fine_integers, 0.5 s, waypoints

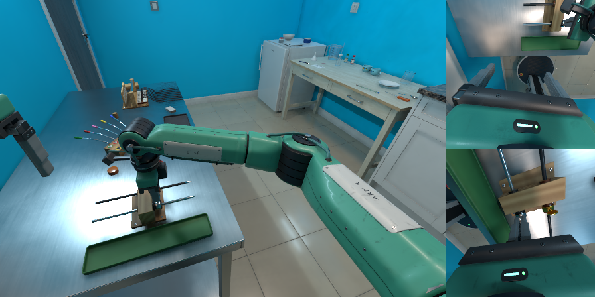R 567 137 82, -1 0 -100, 100 9 -1, 2. L 431 313 327, 0 0 -100, 0 -100 0, 110. Camera 141 -8 560, 79 -10 -60, -12 -99 0
56673,13703,8164,-21149,-23111,76,204,43119,31263,32717,31399,22,-44,11000

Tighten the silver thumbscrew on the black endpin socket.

56652,13696,8131,-29873,-9683,159,1,43127,31200,32745,31410,18,-37,11000
